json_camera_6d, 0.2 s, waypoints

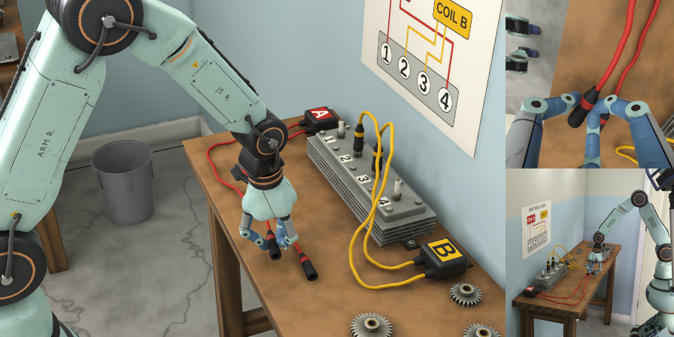R 42 134 1248, 13 78 62, 98 -20 5, 9, tips 0 -19 145, 6 8 139, -4 8 138. Base. Camera 859, -3 -82 -57
{"arm": {"position": [0.042, 0.134, 1.248], "rotation": [-0.157, -0.599, 0.785, 0.979, -0.198, 0.045], "gripper": 0.009, "thumb": [0.000, -0.019, 0.145], "index": [0.006, 0.008, 0.139], "middle": [-0.004, 0.008, 0.138]}, "base": [0.000, 0.000, 0.000]}

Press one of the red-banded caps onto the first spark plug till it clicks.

{"arm": {"position": [0.051, 0.095, 1.250], "rotation": [-0.047, -0.712, 0.701, 0.961, -0.223, -0.162], "gripper": 0.034, "thumb": [0.000, 0.020, 0.115], "index": [-0.025, -0.015, 0.106], "middle": [0.024, -0.013, 0.109]}, "base": [0.000, 0.000, 0.000]}
